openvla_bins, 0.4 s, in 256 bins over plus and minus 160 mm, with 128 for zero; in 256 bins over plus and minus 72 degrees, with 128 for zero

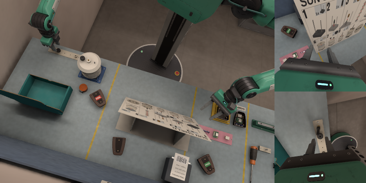R -474 -264 1061, -9 32 94, 27 -90 34, 34. L 340 104 880, -53 58 62, -62 -76 18, 50. Base. Camera 1030, 11 -32 -94

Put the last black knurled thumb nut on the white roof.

125 136 150 128 128 128 79 128 128 128 128 128 128 117 128 128 128
